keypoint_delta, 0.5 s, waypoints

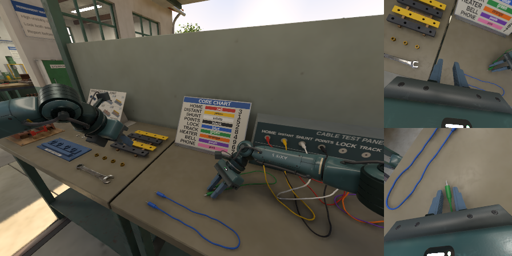R 80 448 365, -60 77 -21, -32 1 95, 24. L -225 238 387, 18 79 58, 95 0 -30, 26. Base. Camera 464, 0 43 90, 100 0 0

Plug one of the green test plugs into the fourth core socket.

R502501501492500523508500478 L500500500
